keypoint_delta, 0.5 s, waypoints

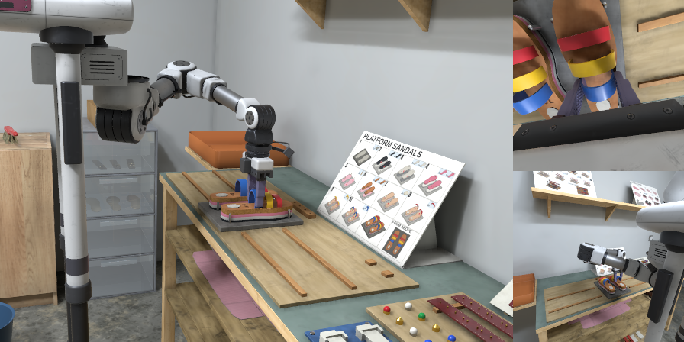R 21 431 1392, 0 100 -1, 37 -1 -93, 49. Base. Camera 508, 1 25 97, 100 -6 0

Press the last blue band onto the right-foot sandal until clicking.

R501502500503500492497500509 B500500500
